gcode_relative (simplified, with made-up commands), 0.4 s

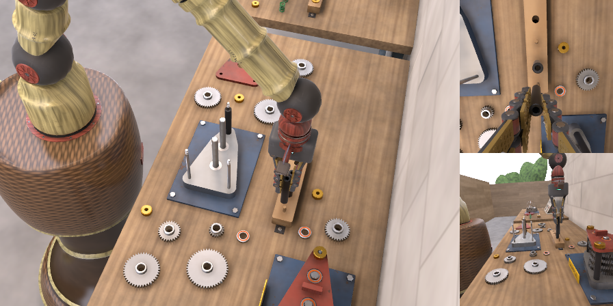R 557 -236 995, 1 1 -100, 94 -34 0, 15. Camera 385 -898 2018, 4 59 -80, 100 -6 0

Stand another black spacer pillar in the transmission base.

G91 G1 X-51.8 Y24.7 Z61.9 A0.0 B0.0 C0.0 S0.0
